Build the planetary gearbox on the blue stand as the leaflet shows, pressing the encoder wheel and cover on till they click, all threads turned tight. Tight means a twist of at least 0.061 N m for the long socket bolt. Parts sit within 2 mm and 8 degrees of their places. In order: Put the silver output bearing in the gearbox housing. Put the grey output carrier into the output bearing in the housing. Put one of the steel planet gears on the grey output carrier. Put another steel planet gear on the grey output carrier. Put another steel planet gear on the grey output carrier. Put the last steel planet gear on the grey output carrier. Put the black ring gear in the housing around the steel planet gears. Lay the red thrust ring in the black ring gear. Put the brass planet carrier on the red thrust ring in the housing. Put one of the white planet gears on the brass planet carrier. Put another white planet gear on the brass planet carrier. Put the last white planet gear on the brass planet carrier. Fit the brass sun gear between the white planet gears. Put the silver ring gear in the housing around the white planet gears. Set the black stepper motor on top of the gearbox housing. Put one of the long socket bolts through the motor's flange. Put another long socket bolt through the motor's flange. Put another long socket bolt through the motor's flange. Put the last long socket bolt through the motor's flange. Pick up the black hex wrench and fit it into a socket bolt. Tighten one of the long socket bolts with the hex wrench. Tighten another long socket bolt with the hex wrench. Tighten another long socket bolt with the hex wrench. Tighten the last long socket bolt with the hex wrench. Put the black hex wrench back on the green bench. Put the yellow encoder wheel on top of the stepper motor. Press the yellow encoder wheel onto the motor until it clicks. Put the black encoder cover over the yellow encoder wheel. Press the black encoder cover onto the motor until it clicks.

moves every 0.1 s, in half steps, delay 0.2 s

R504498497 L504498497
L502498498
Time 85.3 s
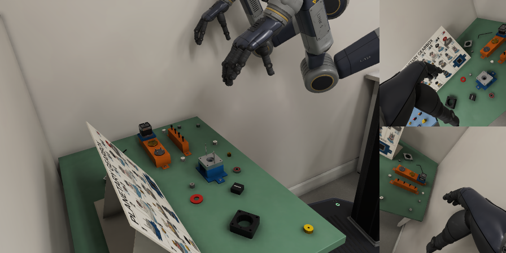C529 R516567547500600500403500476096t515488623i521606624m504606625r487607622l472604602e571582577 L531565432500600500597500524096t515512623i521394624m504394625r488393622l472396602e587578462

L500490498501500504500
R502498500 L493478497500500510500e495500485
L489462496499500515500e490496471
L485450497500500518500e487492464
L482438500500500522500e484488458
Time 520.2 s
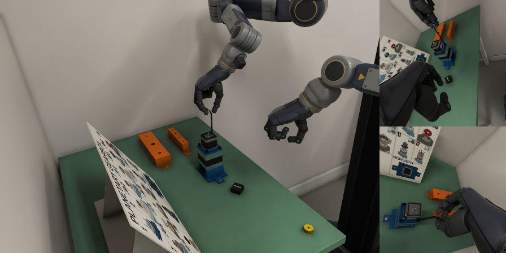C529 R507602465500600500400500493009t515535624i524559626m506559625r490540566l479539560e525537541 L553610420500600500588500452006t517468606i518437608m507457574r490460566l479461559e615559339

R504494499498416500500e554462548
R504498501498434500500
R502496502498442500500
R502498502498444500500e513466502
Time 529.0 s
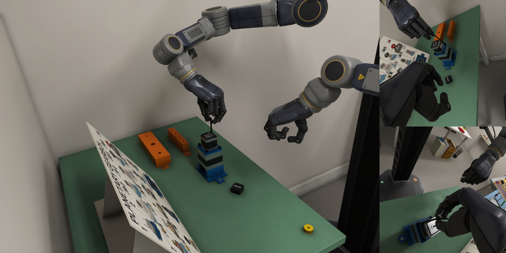C529 R507604453500600500588500452010t514534625i524559626m506559625r490540566l479539560e519547526 L553610420500600500588500452006t517468606i518437608m507457574r490460566l479461559e615559339

R490498502504562499500e520494541
R491498504506560497500e517484533
R491498506506562497500e519482535
R493498505505562495500e518482531
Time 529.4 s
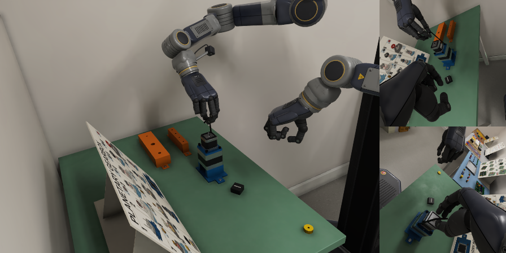C529 R504604454501600503551502414010t515534625i524559626m506559625r490540566l479539560e524547538 L553610420500600500588500452006t517468606i518437608m507457574r490460566l479461559e615559339

R493498507505564495500e518474529
R494500509505564495500e518466527
R494498509504564497500e517464523
R496498509502564500500e516450517
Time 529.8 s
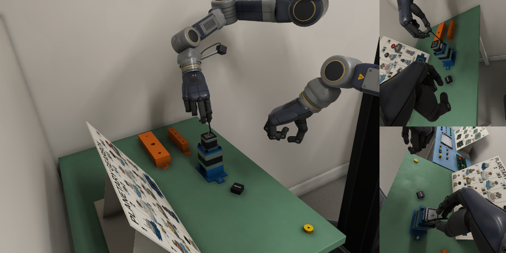C529 R502604455507600505505505400010t515534625i524559626m506559625r490540566l479539560e528542546 L553610421500600500588500452006t517468606i518437608m507457574r490460566l479461559e615559339

R498498511500564500500t501501499e514440511
R498498513500564500500t501502499
R498498513500564500500e508456500
R500500512500564500500e504476497
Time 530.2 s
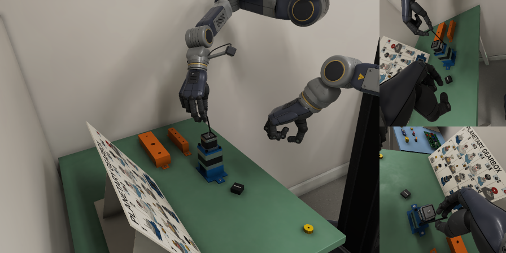C529 R501604458510599502459506409012t514532625i524559626m506560626r490540566l479539560e532531550 L553610420500600500588500452006t517468606i518437608m507457574r490460566l479461559e615559339

R503500514500566500500t502504499e500508502
R503500514502566500500e494522499
R503498514500566500500t504505499m499497499e487520488
R504498511500566500500m499496499e482516481
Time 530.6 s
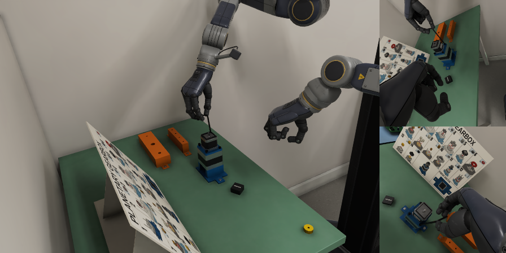C529 R501604460510599498421507438013t513532624i524559626m507562626r490540566l479539560e534525551 L553610420500600500588500452006t517468606i518437608m507457574r490460566l479461559e615559339

R504498511500566500500t505506499m499495498e477516474
R507500513502566500500t506506499m499494498e471514465
R509500513502566500500t507507499e469512457
R511500512502566500500t508508499m499493497e468512449
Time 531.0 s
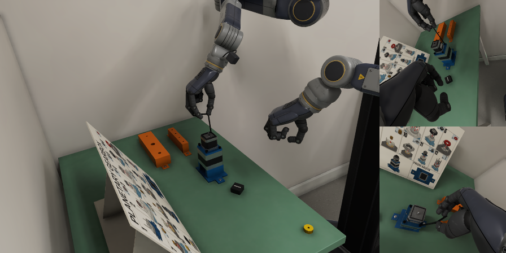C529 R501604462508599493402507482014t512531625i524559626m507562626r490540566l479539560e531529548 L553610420500600500588500452006t517468606i518437608m507457574r490460566l479461559e615559339

R510498510500556500500t508509499m499492497e473510458
R507498507498510502500t509510498e497500496
R505500505499458504500t510511498m499491496e526492538
R505498505497426507500t506509498
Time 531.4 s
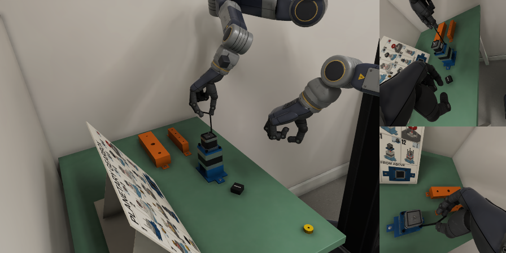C529 R503604464505599490403507522014t513532625i524559626m507561626r490540566l479539560e525532539 L552610420500600500588500452006t517468606i518437608m507457574r490460566l479461559e615559339

R505498505495418507500e557482570
R501500506486426503500t501506498
R496502509479436496500t499504498e557470550
R491498508481458496500t497502499
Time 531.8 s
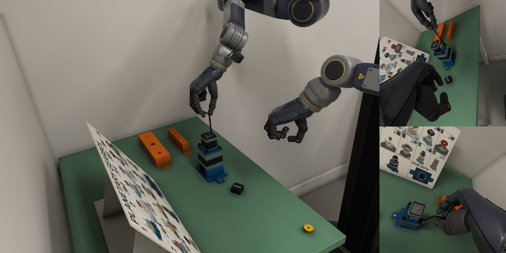C529 R504604465506599490404503471005t521538624i524559626m506558624r490540566l479539560e533529551 L553609421500600500588500452006t517468606i518437608m507457574r490460566l479461559e615559339

R493494504488482500500t496501500
Rt496500500m500499500
Rt497499500
Rt497499500m500501501
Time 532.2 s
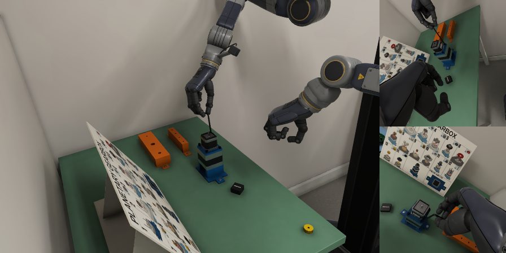C529 R502604466512598482415500447004t518539624i524559626m506556624r490540566l479539560e542524558 L552610421500600500588500452006t517468606i518437608m507457574r490460566l479461559e615559339

R502498500505498503500t498498500
R502498500509496506500t499498500m500502501
R502498500507496507500t500497501m500503501
hold
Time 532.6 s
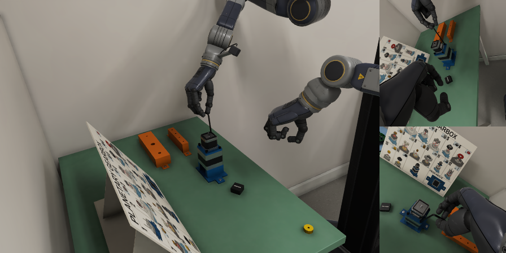C529 R502604466510598484415500447006t515537624i524559626m506557625r490540566l479539560e541524558 L553610421500600500588500452006t517468606i518437608m507457574r490460566l479461559e615559339

R502498500
hold
Rt500503500i500498500m500498500
Rt500506500i500495500m500495500
R504498499t500506500i500494500m500495500
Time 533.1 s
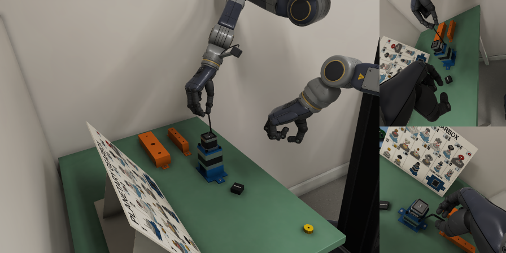C529 R502604466508599486416500446010t515534625i524559626m506559625r490540566l479539560e541524557 L553610421500600500588500452006t517468606i518437608m507457574r490460566l479461559e615559339

Rt500506500i500494500m500495500
Rt500503499i500498499m500499499
R502498500t501506498m500498499r500500499l500500499
Ri499499499r500500497l500500498
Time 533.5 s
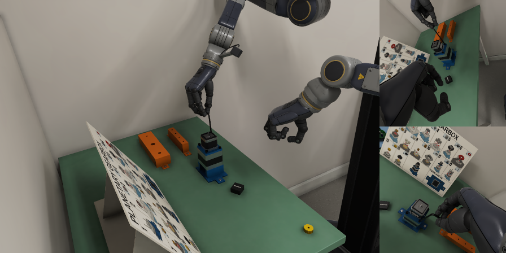C529 R502604466508599486416499445001t515538626i524554626m506555626r490540566l479539560e541524557 L553610420500600500588500452006t517468606i518437608m507457574r490460566l479461559e615559339

Rm500498499l500500497
Ri499497499
Rr500501498l500501498
R506498497505500503500t501507497i499496498m500496498l500501498
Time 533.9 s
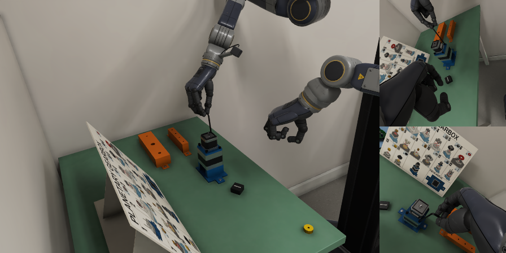C529 R502604466508599486416500446001t515540625i524555626m506555626r490540563l479539557e541524557 L552610420500600500588500452006t517468606i518437608m507457574r490460566l479461559e615559339

R510496490509500506500t501508497r500501497l500501498
R511494486512500508500l500501498
R510496488512500508500r500500497l500501498
R509494492507500507500r499501498
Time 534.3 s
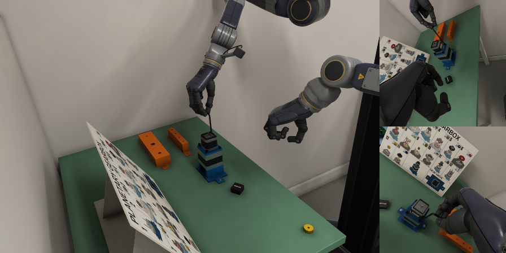C529 R503603465505599491416499445000t515540624i524555625m507555625r490541560l478540555e539524556 L553610421500600500588500452006t517468606i518437608m507457574r490460566l479461559e615559339

R506492497
R502490500
R502488500
Re500504500
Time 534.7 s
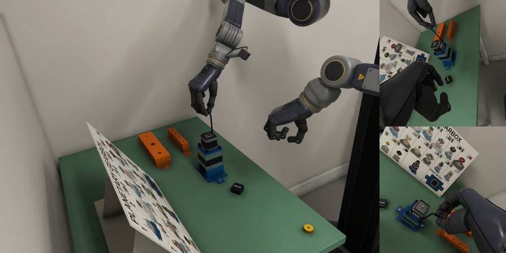C529 R504602463502600495416499446000t515540624i524555625m507555625r490542558l478541553e537524554 L552610420500600500588500452006t517468606i518437608m507457574r490460566l479461559e615559339

hold
R502498502
hold
hold
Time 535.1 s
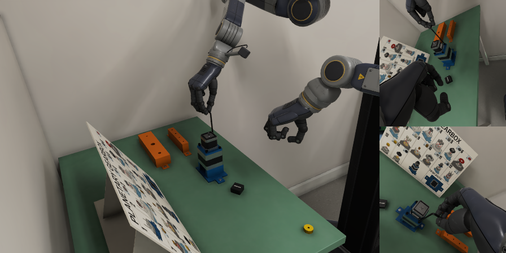C529 R504601463502600495416499446000t515540624i524555625m507555625r490542558l478541553e537524554 L553610420500600500588500452006t517468606i518437608m507457574r490460566l479461559e615559339

hold
R504492507500488500500
R505486513500474500500e524490518
R499484516500466500500e530496527
R494484513498464500500e525512526
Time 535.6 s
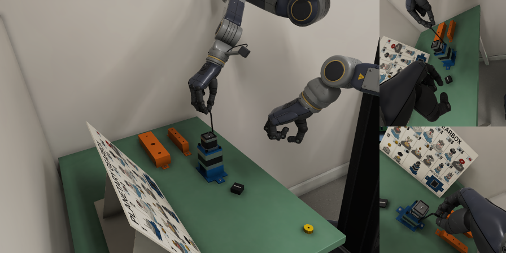C529 R504601464502600495418499443000t515540624i524555625m507555625r490542558l478541553e538522555 L552610420500600500588500452006t517468606i518437608m507457574r490460566l479461559e615559339

R490488510498462500500e516528521
R485492505498462500500e504536511
R480496500500462500500e493544504
R477498496500462500500e485552497
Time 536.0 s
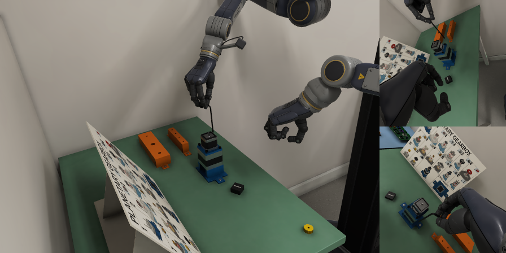C529 R503598467503600495436499423000t515540624i524555625m507555625r490542558l478541553e544525560 L553610421500600500588500452006t517468606i518437608m507457574r490460566l479461559e615559339

R476502492498462500500e479554488
R475504489498462500500
R475504485500462500500
R478504480500462502500
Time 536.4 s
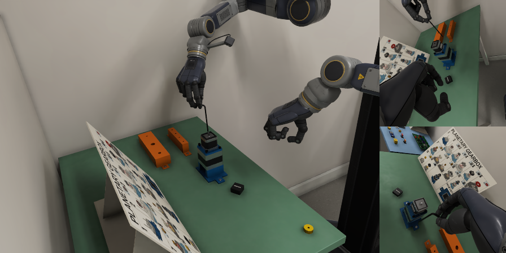C529 R497598466505600496460498408000t515540624i524555625m507555625r490542558l478541553e541535560 L552610420500600500588500452006t517468606i518437608m507457574r490460566l479461559e615559339

R483504477500462502500
R489502476500462500500e463520456
R493502475500462500500e465512456
R495504474498462500500e466514454
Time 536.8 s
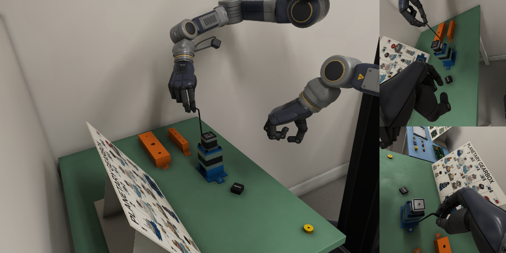C529 R492599462506600497487498401000t515540624i524555625m507555625r490542558l478541553e534544553 L552610421500600500588500452006t517468606i518437608m507457574r490460566l479461559e614560339

R495504474498462500500
R497502472500464500500
R499502474500468500500
R501502475500472500500
